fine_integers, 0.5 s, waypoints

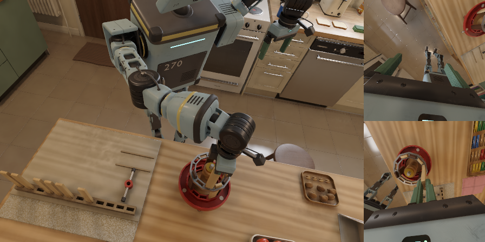R 623 -177 357, 0 0 -100, 76 -65 0, 9. L 352 251 495, 0 0 -100, 0 -100 0, 110. Base. Camera 798 -477 986, -49 36 -79, 50 86 9
62341,-17703,35690,28489,13198,6,898,35187,25058,49479,31413,19,-10,11000,0,0,0

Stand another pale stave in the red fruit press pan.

62302,-17728,27062,28487,13201,12,0,35176,25074,49484,31415,19,-6,11000,0,-3,3
